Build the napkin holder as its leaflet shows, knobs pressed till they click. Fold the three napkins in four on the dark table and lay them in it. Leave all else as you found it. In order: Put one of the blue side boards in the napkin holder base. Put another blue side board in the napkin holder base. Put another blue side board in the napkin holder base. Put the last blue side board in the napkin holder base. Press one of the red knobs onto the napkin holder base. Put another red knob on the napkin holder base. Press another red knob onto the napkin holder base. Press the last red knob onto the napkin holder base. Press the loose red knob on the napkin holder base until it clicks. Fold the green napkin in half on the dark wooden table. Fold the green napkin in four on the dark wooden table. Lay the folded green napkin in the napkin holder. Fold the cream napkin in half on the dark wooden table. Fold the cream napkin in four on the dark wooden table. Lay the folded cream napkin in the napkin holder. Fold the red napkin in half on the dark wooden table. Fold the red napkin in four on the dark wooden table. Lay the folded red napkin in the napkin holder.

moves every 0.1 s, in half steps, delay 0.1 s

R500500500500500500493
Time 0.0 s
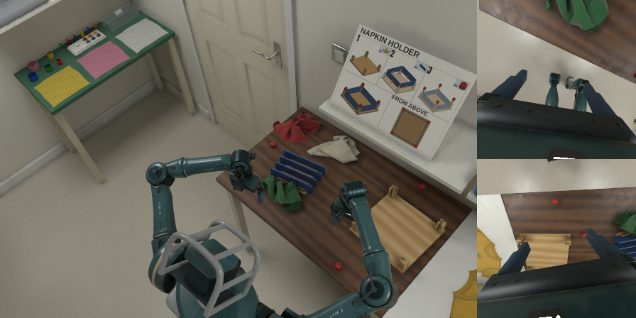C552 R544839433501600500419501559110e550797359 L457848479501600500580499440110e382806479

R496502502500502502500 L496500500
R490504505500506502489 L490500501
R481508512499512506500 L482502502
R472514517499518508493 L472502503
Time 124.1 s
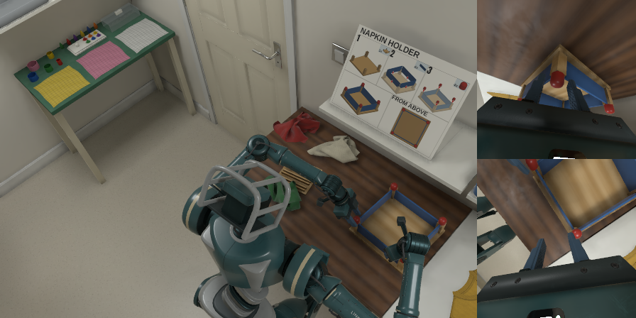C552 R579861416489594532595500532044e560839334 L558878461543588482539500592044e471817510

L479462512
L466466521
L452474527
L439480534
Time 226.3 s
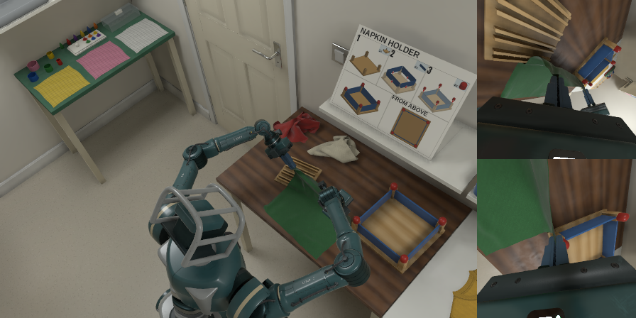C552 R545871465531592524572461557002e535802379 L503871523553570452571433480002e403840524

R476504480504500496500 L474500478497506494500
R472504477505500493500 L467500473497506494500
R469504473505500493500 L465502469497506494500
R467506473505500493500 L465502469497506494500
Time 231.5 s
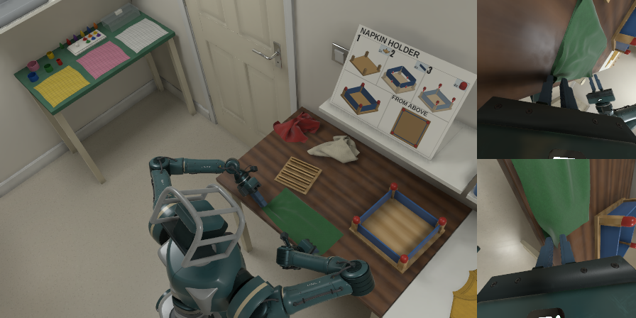C552 R514896437549578539561437548015e540816377 L468896496554565446553424462015e365849521

R483490490489500515500 L482492522
R485484491488500517500 L478484524
R488476499488500517500 L477476526
R493468507487500515500 L475468529
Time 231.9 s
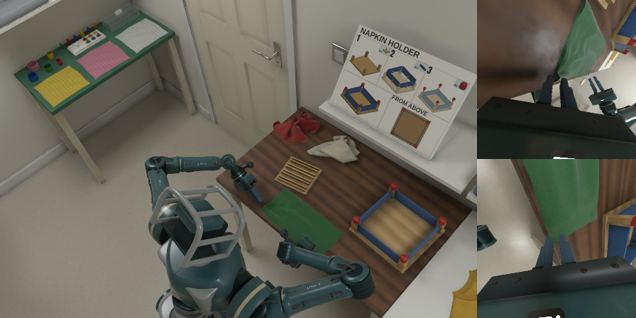C552 R511894435542585533567447552015e540813374 L465894500554565446553424462015e361847520

R493460515487500515503 L473462531
R494458521489504515500e488464501 L473458531498498502500
R492462525491508515503 L473460531498496504504
R489470531493512513500 L473468529499494506500
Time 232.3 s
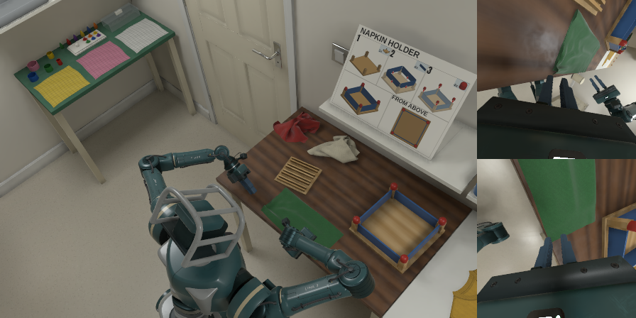C552 R509885439531592524573461555021e538806372 L458885507554565446554424463015e357843519

R488478537495518513503 L475474527497490508505
R484488542499526510500 L476482522497484512500
R482494544501532510503 L478486522497480514503
R480496546501534510500 L478488522496480517500
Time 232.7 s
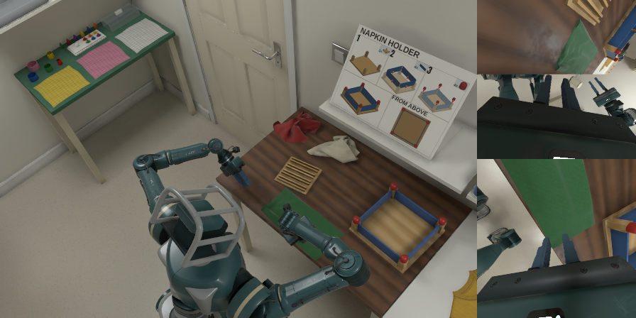C552 R507881446526595518583469546024e536803379 L453880512554567449561427468021e352840517

R481498548501534508503 L478490520496480517500
R481498548501534508500 L478490522496480517500
R479498548501534508503e479500552 L478488520495480515504
R479498548501534510500e477500551 L478488522497480514500
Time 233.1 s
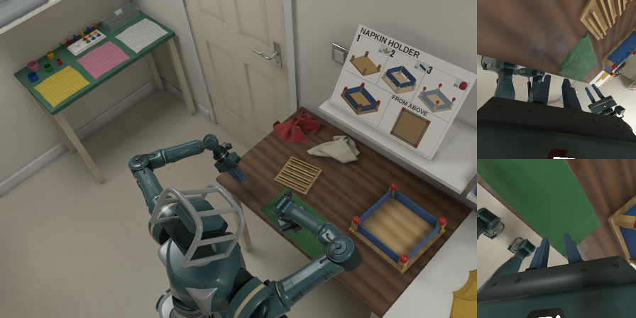C552 R502880457523597511595475520033e532804391 L448877517552573455574436482027e349837516

R481496548501534510503 L476490520498480516500
R481496548501534508500 L476490522496480517500
R481498548501534508503 L476490522496480517504
R479498550503534510500 L476490522496478517500
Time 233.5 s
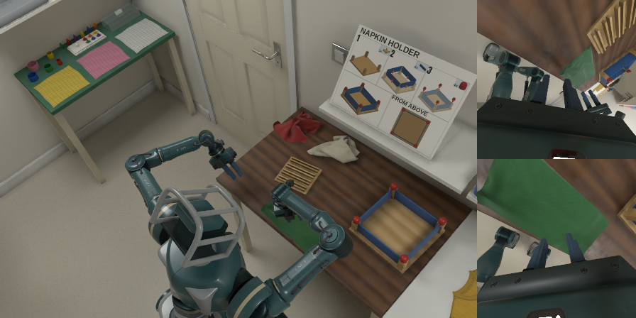C552 R498879468519598506598481495039e527804402 L443875522550577461583444496031e346835514

R481498548503534508503 L478488520496480517500
R481498548501534508500 L478488520498480516500
R479498550501534510503 L476490520498480516505
R479496548501532510500 L476490520496480517500
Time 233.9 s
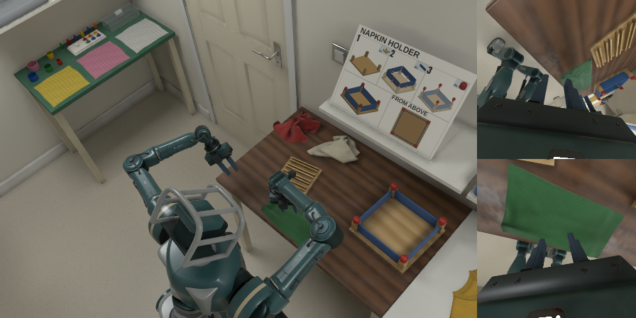C552 R493879478513599502595488470045e522807411 L438872527546582466589455510036e345834513

R479496548501532508503 L476488520496480517500
R479498550501534508500 L476488520497480514500
R479498550501534508500 L476488520497480514503
R481496548501534508500 L476488520496480517500
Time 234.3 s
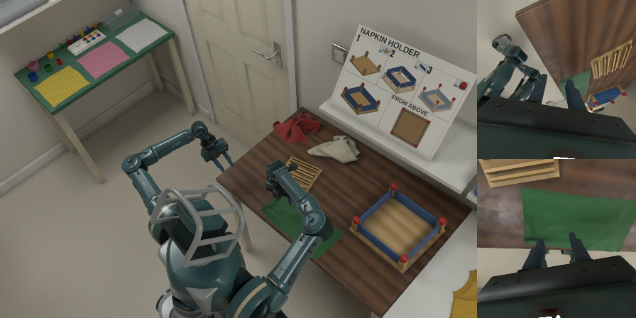C552 R488878489507600500585494447048e515810419 L432870531541586471591466525040e344833513

R480496546503532508500 L478490520496480517500
R484498540503528508500 L481492516497484512500
R487498531501522506503 L485494512499488510500
R492500521500514504500 L489496509499492508500
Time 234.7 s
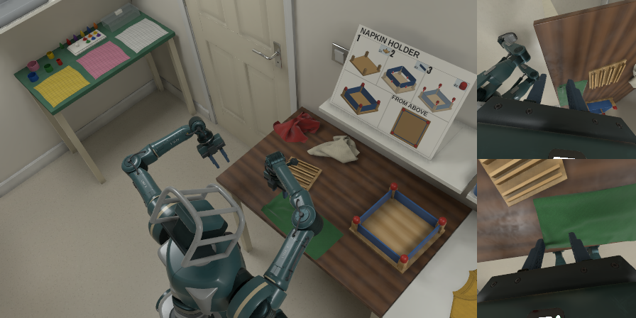C552 R485878498501600500571499430048e508813426 L428868535535590473589476538040e344832513

R495500513 L494498505498496504500
R499500506502502500500 L498498502
hold
hold
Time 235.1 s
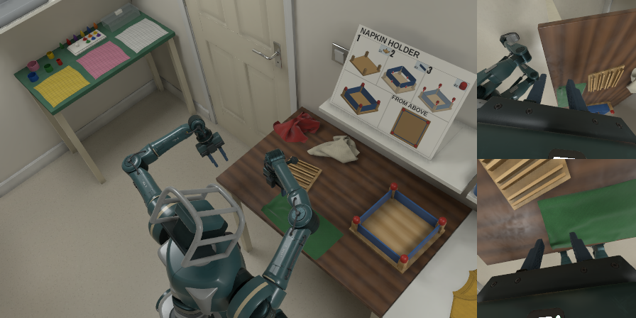C552 R484878500500600500568500426051e505815428 L427867536534590473589479541040e345832513

hold
R500504500498500500495
R498512502498500500492
R494522503498500498500
R492530505498500498496
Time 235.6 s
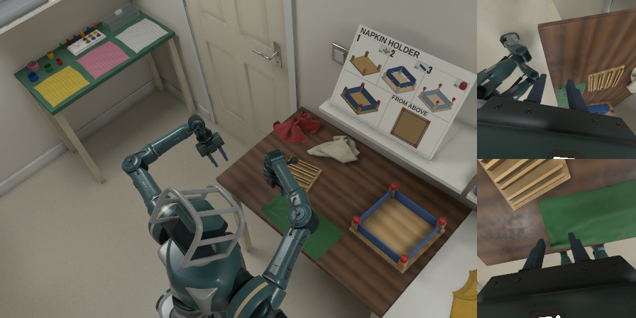C552 R483879501500600500568500426043e505815429 L427867536534590473589479541040e345832513

R491536507498500498500
R491542509498500496497
R491544509498500496500
R491544509498500496500
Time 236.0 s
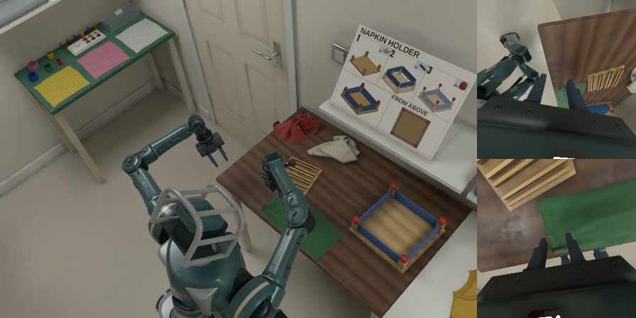C552 R482886502502600498567497426036e502820432 L427867536534590473589479541040e345832513

R493540507
R492534505498500498500
R494526503
R496520502
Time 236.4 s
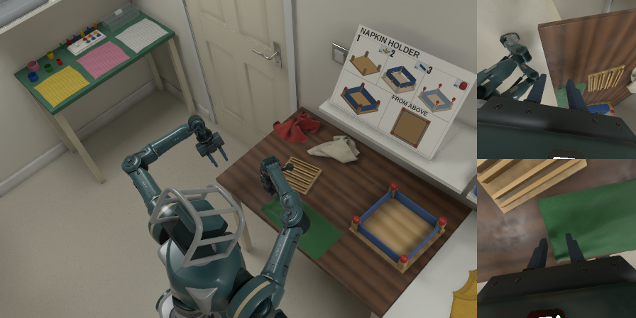C552 R480894503503600496567495426036e498825434 L427867536534590473589479541040e345832513

R500518500
R500516500
R500512500
R500510500
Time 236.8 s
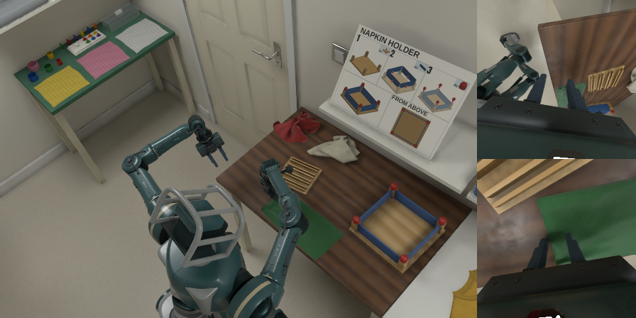C552 R480899504503600496567495426036e497828435 L427867536534590473589479541040e345832513

R500508500
R500506500
hold
hold
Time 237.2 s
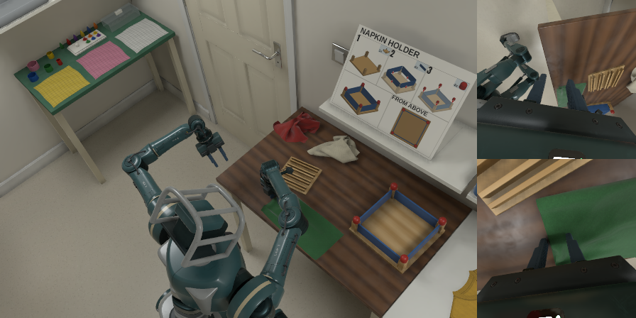C552 R480900504503600496567495426036e497829435 L427867536534590473589479541040e345832513

hold
R500502500
hold
R500504500
R500504500
R500506500
hold
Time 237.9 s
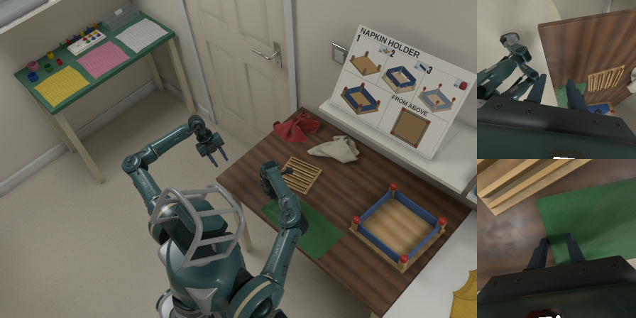C552 R480901504503600496567495426036e497829435 L427867536534590474589479541040e345832513

R500508500
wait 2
R500504500
R500504500498500498497
R502502500
R504502496500500500496
